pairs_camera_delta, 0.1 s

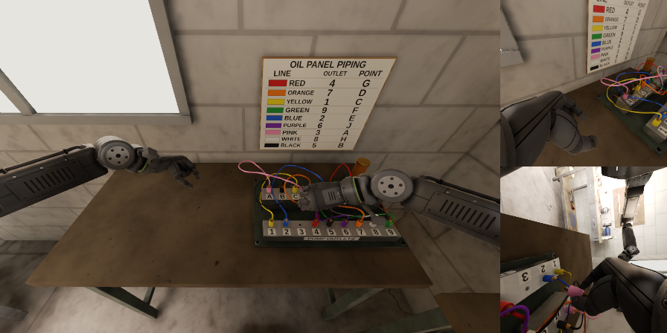R 153 102 508, -28 21 94, -93 17 -31, 4, tips 14 28 104, 13 52 105, 5 37 56, -8 35 50, -18 34 46. L -169 41 535, 57 75 35, -25 56 -79, 17, tips 13 -19 105, 13 -60 105, 6 -37 62, -8 -34 55, -18 -32 50. Base. Head 0 42. Camera 567, 0 -74 -67

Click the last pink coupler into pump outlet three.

R: position x=+11 y=+35 z=+15 rotation rx=+8.9 ry=-4.8 rz=-2.9 grip=-4 thumb thumb_x=+1 thumb_y=+5 thumb_z=-1 index index_x=+1 index_y=-4 index_z=-1 middle middle_x=+0 middle_y=+1 middle_z=+0 ring ring_x=+0 ring_y=+1 ring_z=-1 little little_x=+0 little_y=+0 little_z=-1 | L: position x=+0 y=+0 z=+0 grip=-1 thumb thumb_x=+0 thumb_y=+0 thumb_z=+0 index index_x=+0 index_y=+0 index_z=+0 middle middle_x=+0 middle_y=+0 middle_z=+0 ring ring_x=+0 ring_y=+0 ring_z=-1 little little_x=+0 little_y=+0 little_z=-1 | base forward=+0 left=+0 turn_left=+0.0
